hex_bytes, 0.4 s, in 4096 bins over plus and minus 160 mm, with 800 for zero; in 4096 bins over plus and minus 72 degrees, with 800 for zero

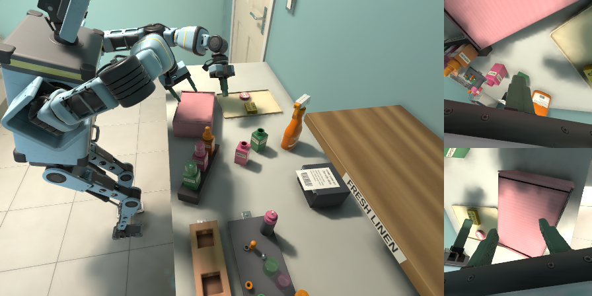R -121 548 836, 40 90 14, -85 43 -32, 68. L 40 584 901, 18 77 -61, 74 30 60, 0. Base. Camera 735, 3 72 70, 100 -4 0

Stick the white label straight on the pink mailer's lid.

800800800800800800622800800800800800800FFF82A57F883
